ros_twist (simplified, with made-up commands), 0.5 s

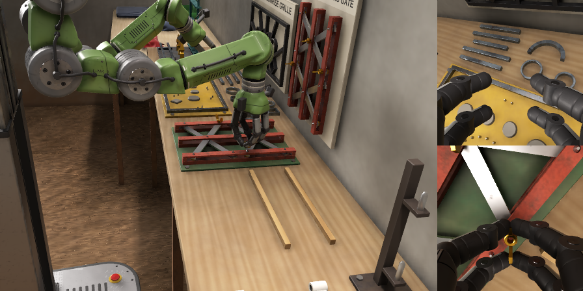R 524 -124 918, 0 0 -100, 54 -84 0, 0, tips 19 -6 146, 18 7 146, -18 7 146, -18 -6 145. L 532 361 1040, 62 45 -64, 32 -89 -31, 36, tips 18 26 147, 18 -26 147, -18 -26 147, -18 26 146. Base. Camera 131 -1098 1447, 27 84 -46, 96 -28 5

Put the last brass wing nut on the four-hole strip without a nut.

right_twist: {linear: {x: -0.001, y: 0.000, z: -0.011}, angular: {x: 0.00, y: 0.00, z: 0.21}}
right_gripper: {position: 0.000}
right_thumb: {thumb_x: 0.000, thumb_y: 0.000, thumb_z: 0.000}
right_index: {index_x: 0.000, index_y: 0.000, index_z: 0.000}
right_middle: {middle_x: 0.000, middle_y: 0.000, middle_z: 0.000}
right_ring: {ring_x: 0.000, ring_y: 0.000, ring_z: 0.000}
left_twist: {linear: {x: 0.000, y: 0.000, z: 0.000}, angular: {x: 0.00, y: 0.00, z: 0.00}}
left_gripper: {position: 0.036}
left_thumb: {thumb_x: 0.000, thumb_y: 0.000, thumb_z: 0.000}
left_index: {index_x: 0.000, index_y: 0.000, index_z: 0.000}
left_middle: {middle_x: 0.000, middle_y: 0.000, middle_z: 0.000}
left_ring: {ring_x: 0.000, ring_y: 0.000, ring_z: 0.000}
cmd_vel: {linear: {x: 0.000, y: 0.000}, angular: {z: 0.000}}
